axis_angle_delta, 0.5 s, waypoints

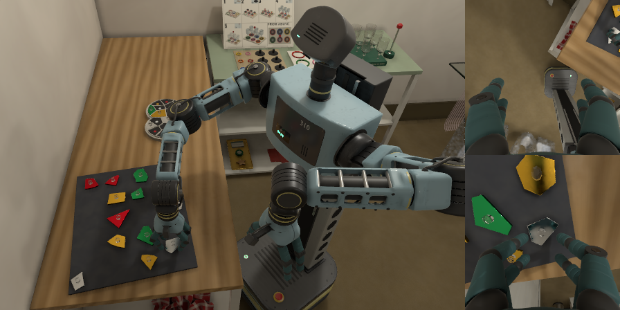R 534 -39 50, 3 5 -100, -78 62 1, 41, tips 19 -29 131, 19 29 131, -19 28 131, -19 -29 131. L 406 248 285, 0 0 -100, 0 -100 0, 112, tips 19 66 131, 19 -66 131, -19 -66 131, -19 66 131. Base. Camera 754 520 995, -44 -56 -70, -81 58 4

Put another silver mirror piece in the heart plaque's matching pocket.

right position: 0.4 0.2 -0.7; rotation: 0.21 -0.97 0.08 0.6; gripper: 4.1; index: 0.0 0.0 0.0; middle: 0.0 0.0 0.0; ring: 0.0 0.0 0.0
left position: 0.0 0.0 0.0
base: 0.0 0.0 0.0
